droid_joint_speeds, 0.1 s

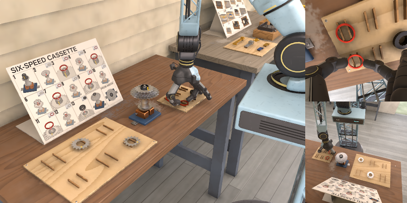R joints 2 37 -14 137 51 11 57, 475 -104 13, 1 0 -100, -51 -86 -1, 35, tips 0 -31 158, 30 118 163, 0 27 160, -30 118 163. Torso joints 550. Camera 19 995 693, 42 -76 -50, -87 -49 0

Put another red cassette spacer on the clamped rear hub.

[-0.06, -0.04, -0.07, 0.01, -0.04, 0.05, 0.04, 0.80, 0.000, 0.000, 0.000, 0.000, 0.000, 0.000, 0.000, 0.000, 0.000, 0.000, 0.000, 0.000, 0.000]
